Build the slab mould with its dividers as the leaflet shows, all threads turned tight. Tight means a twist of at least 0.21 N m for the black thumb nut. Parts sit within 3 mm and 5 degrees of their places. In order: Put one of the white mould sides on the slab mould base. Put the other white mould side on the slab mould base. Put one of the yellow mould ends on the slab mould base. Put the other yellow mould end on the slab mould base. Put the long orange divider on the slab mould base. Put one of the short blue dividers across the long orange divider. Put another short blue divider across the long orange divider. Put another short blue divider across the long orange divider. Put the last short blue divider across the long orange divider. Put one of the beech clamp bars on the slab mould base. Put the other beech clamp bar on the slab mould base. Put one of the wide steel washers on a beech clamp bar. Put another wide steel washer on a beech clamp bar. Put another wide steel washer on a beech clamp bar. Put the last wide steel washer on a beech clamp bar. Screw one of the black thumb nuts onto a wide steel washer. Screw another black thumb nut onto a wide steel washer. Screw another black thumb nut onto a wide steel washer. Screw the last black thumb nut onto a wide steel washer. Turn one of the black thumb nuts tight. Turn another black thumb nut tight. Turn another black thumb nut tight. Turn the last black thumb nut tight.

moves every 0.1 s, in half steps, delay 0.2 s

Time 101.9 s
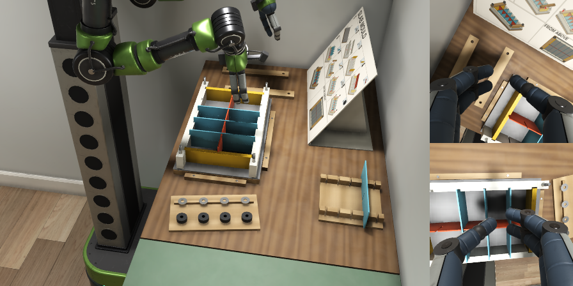C541 R517701530520597487492488401011t500485645i512514646m488514646e422670518 L543694603533594504527495404022t500520645i512481646m488481646e439669631

hold
hold
hold
hold
hold
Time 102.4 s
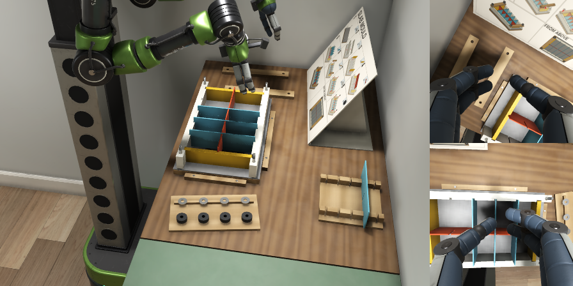C541 R519698533527596489496489401012t500485645i512514646m488514646e422670518 L543694603533594504527495404022t500520645i512481646m488481646e439669631

hold
R499500498
hold
hold
R498500501
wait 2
B499500502
B496498509
B490495519
B485493531
B480491540
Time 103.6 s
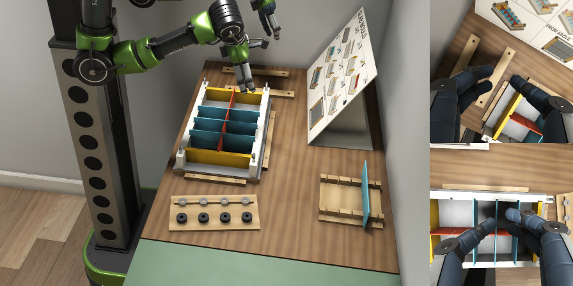C541 R520698534527596489497489401012t500485645i512514646m488514646e422670518 L542695605532595505529495404022t500520645i512481646m488481646e438669631

B476488550
B472485558
B469484566
B466482572
B463481577
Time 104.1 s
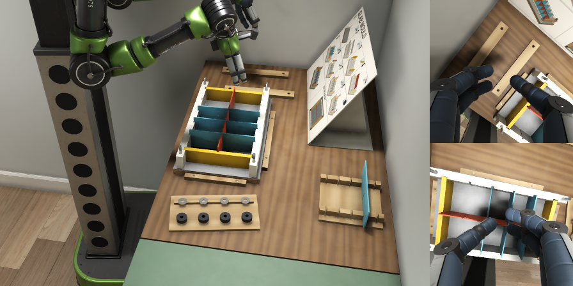C541 R512698546529596494514489402012t500485645i512514646m488514646e419669513 L522694619531594510545495411022t500520645i512481646m488481646e418669628

B461479581
B460479583
B460478584
B460479584
B461479583
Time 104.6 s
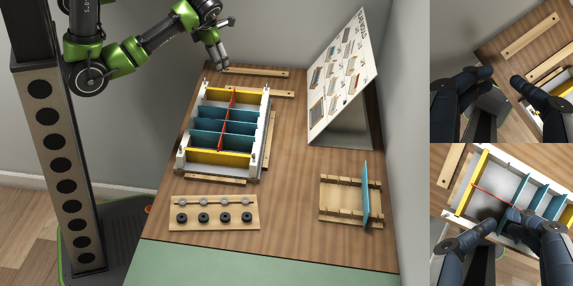C541 R495698563529596503544489411012t500485645i512514646m488514646e417670503 L482694636527594519570495429022t500520645i512481646m488481646e378669610

B463480580
B465481575
B467483570
B470485563
B473487555
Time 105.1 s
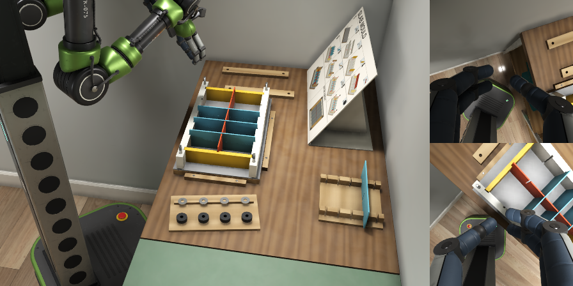C541 R479698573528596510565489425012t500485645i512514646m488514646e418670496 L447694640521594525586495449022t500520645i512481646m488481646e355669591

B477489546
B482491537
B488494527
B493496516
hold
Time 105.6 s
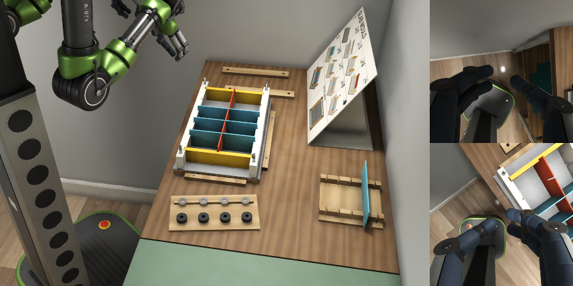C541 R466698577526595515577489437012t500485645i512514646m488514646e419670490 L423694637516594529593495465022t500520645i512481646m488481646e340669572

hold
hold
hold
hold
hold
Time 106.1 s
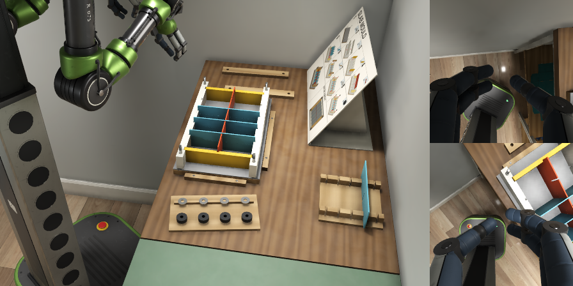C541 R465698578525596515578489439012t500485645i512514646m488514646e420670489 L421694638515594529594495466022t500520645i512481646m488481646e338669569

R497500496 L497500496
R498510499e500510500 L499510497e500510500
R500526500e500526500 L500526500e500526500
R500544500e500542500 L500544500e500542500
R498560499e499552497 L498560499e498552499
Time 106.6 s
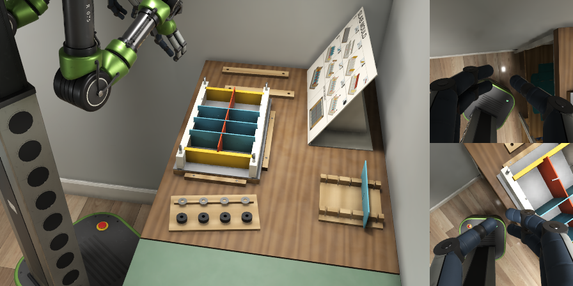C541 R465699577525596516578489439012t500485645i512514646m488514646e420670489 L421695637515594529594495466022t500520645i512481646m488481646e338670569

R498566499e497556496 L498566499e497556496
R499564497e499556497 L498564499e498556499
R499558497e498556499 L498556499e500556500
R499554497e500556500 L498554499e500556500
R498554499e500556500 L498554499e500556500
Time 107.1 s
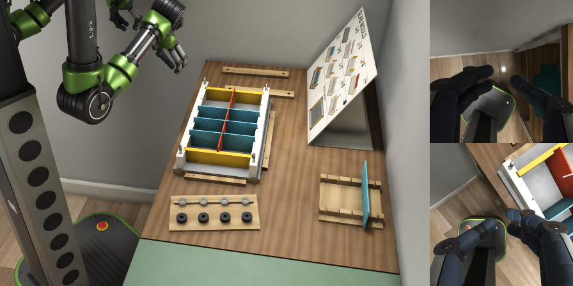C541 R465711578525596515578489439012t500485645i512514646m488514646e420679489 L421707637515594529594495466022t500520645i512481646m488481646e338679569

R498554499e500556500 L499556497e500556500
R498552499e500556500 L499552497e500556500
R498544499e503556504 L499544497e503556504
R498528499e503544504 L498526499e503544504
L498512499
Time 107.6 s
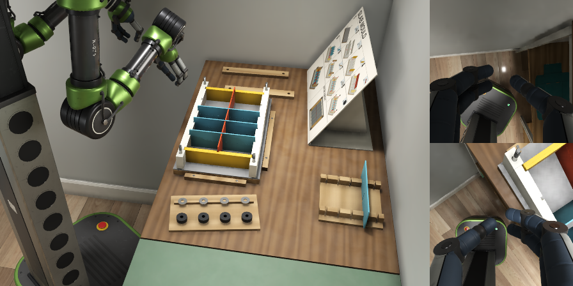C541 R465722577525596515578489439012t500485645i512514646m488514646e420690489 L421718637515594529594495466022t500520645i512481646m488481646e338690569

hold
hold
hold
R515492486496516503500t500498500i500502500m500501500
R533486470494534506500
R562482448491552508500
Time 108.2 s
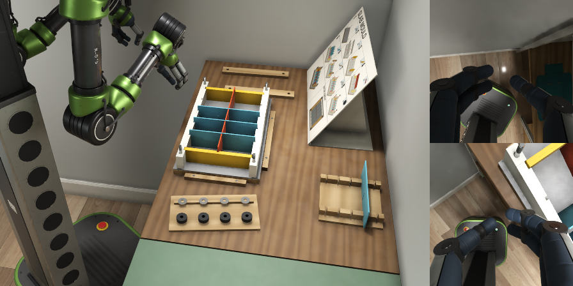C541 R465724577525596515578489439012t500485645i512514646m488514646e420696489 L421720637515594529594495466022t500520645i512481646m488481646e338696569

R584484428489562512500
R604488414488568514500
R614490404489570515500
R620494398491570516500
R622496394493570517500
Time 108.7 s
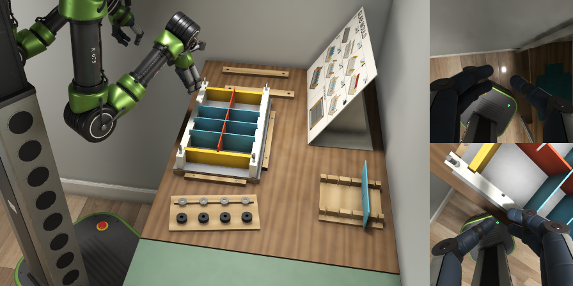C541 R479722566520598501552490415015t500483645i512516647m488515646e419696493 L421721637515594529594495466022t500520645i512481646m488481646e338696569

R623496392493570517500
R625498392496570516500
R625498392496570516500
R626500390498568515500
R626500390500568516500
